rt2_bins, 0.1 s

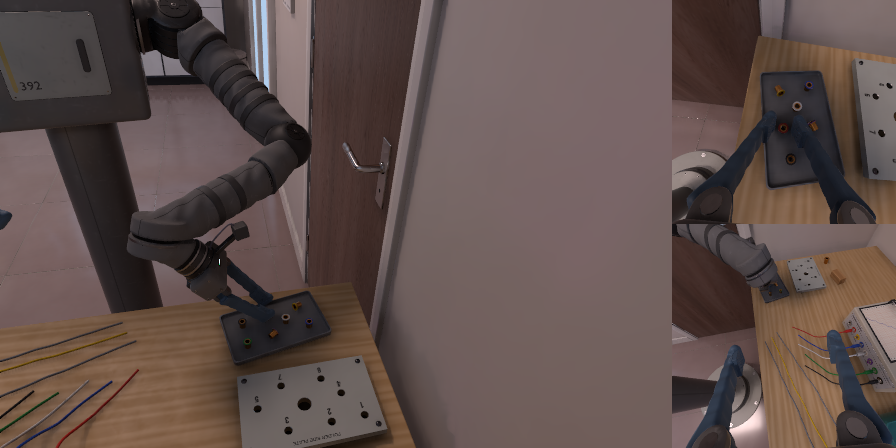R 491 -96 255, 23 70 -68, 97 -22 10, 124. L 530 297 35, 11 64 -76, 98 -17 0, 24. Camera 1109 176 668, -74 33 -59, 37 93 6

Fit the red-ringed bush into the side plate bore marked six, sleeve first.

0 128 128 128 128 128 128 0 128 128 127 128 128 128 206
